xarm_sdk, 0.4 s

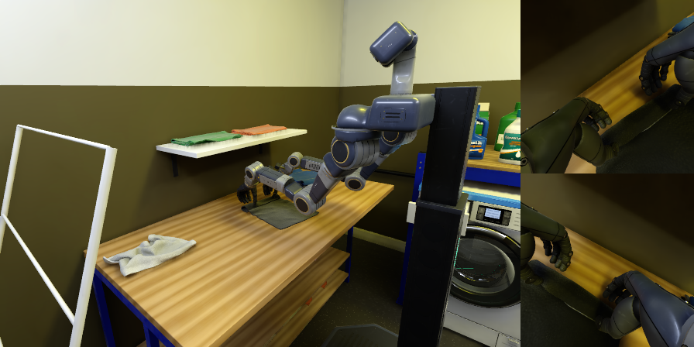R 658 -119 842, 5 21 -98, 100 -2 4, 34, tips 15 22 125, 21 71 125, 4 71 125, -13 72 122, -27 74 110. L 672 11 840, 0 -22 -98, -97 22 -4, 34, tips 15 -22 124, 21 -71 125, 4 -71 126, -13 -72 122, -28 -73 110. Base. Camera -215 949 1354, 63 -72 -28, -76 -65 -3
right.set_servo_cartesian([658.4, -119.0, 841.5, 177.6, -12.0, 89.1])
right.set_gripper_position(302)
right.move_thumb(15.1, 22.1, 124.6)
right.move_index(20.9, 71.2, 125.3)
right.move_middle(3.9, 71.3, 124.9)
right.move_ring(-12.7, 72.0, 121.7)
right.move_little(-27.1, 73.9, 109.6)
left.set_servo_cartesian([671.6, 11.1, 840.2, -177.4, -12.2, -103.4])
left.set_gripper_position(299)
left.move_thumb(15.1, -22.2, 124.0)
left.move_index(20.6, -70.7, 125.4)
left.move_middle(4.2, -71.2, 125.5)
left.move_ring(-12.6, -71.7, 121.6)
left.move_little(-27.8, -73.5, 109.6)
base.move(0.0, 0.0, 0.0)

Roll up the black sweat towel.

right.set_servo_cartesian([658.2, -118.8, 839.8, 177.9, -11.9, 88.9])
right.set_gripper_position(264)
right.move_thumb(15.1, 25.1, 124.6)
right.move_index(21.0, 68.2, 125.3)
right.move_middle(3.9, 68.3, 124.9)
right.move_ring(-12.7, 69.0, 121.7)
right.move_little(-27.1, 70.9, 109.6)
left.set_servo_cartesian([672.0, 11.0, 838.2, -177.9, -12.3, -103.3])
left.set_gripper_position(265)
left.move_thumb(15.1, -25.2, 124.0)
left.move_index(20.6, -68.7, 125.4)
left.move_middle(4.2, -68.2, 125.5)
left.move_ring(-12.6, -68.7, 121.6)
left.move_little(-27.8, -71.5, 109.6)
